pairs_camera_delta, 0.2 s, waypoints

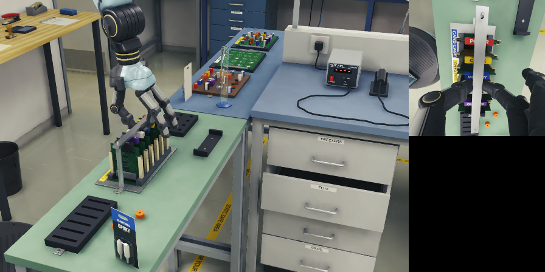R -181 -33 1346, 7 90 43, 94 8 -33, 11, tips 0 -17 174, 30 94 177, 0 17 177, -30 94 176. Camera 1470, 0 -89 -46

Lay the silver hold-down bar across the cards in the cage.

position x=+0 y=-1 z=+0 grip=-10 thumb thumb_x=+0 thumb_y=-1 thumb_z=+0 index index_x=+0 index_y=+1 index_z=+0 middle middle_x=+0 middle_y=-1 middle_z=+0 ring ring_x=+0 ring_y=+0 ring_z=+0
